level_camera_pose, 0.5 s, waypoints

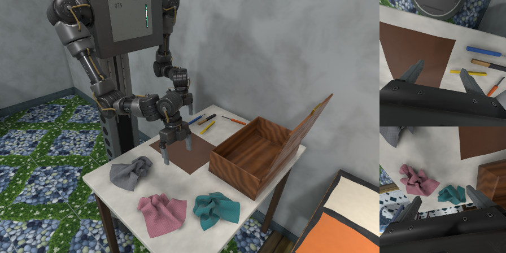R -21 628 716, 15 98 -15, 69 0 73, 110. L -1 717 1131, 13 98 -13, 69 1 73, 89. Base. Camera 822, 2 57 82, 100 -4 0
R495657429515598485569500573110 L500679533513598487569501573089 B500500500

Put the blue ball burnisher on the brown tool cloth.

L505681539513598488587495549049
